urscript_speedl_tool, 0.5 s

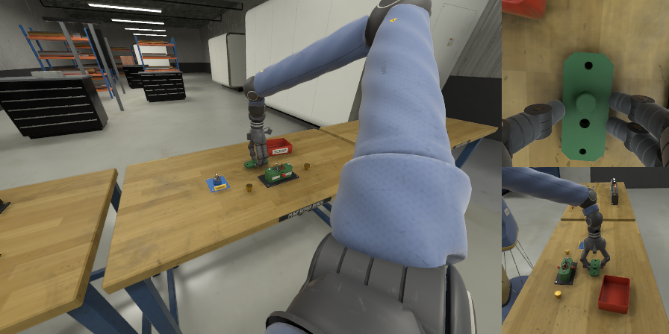R 29 445 791, 1 100 0, 44 0 -90, 45, tips 0 -34 176, 15 34 178, -15 34 178. Camera 475, 0 52 85, 100 0 0

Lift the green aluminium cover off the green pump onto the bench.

speedl(in_tool([0.000, 0.000, 0.015, 0.00, 0.00, 0.00]), a=5)
rq_move(204)
set_thumb([0.000, 0.000, 0.000])
set_index([0.000, 0.000, 0.000])
set_middle([0.000, 0.000, 0.000])
